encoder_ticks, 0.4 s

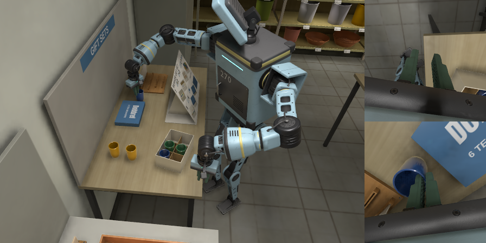R joints 95 63 -110 79 -88 69 -93, 455 -491 77, -5 -2 -100, 94 33 -5, 5. L joints 107 52 -113 90 95 -73 -105, 494 346 157, 0 0 -100, 63 -78 0, 24. Torso joints 510. Base. Camera 964 920 1162, -39 -63 -67, -86 51 2
3129,2762,791,2946,1052,2831,989,5,3266,2636,762,3067,3130,1215,855,24,510,0,0,2048

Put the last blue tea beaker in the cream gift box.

3166,2776,790,2975,1053,2864,1001,0,3265,2636,762,3067,3130,1216,854,24,511,0,0,2048
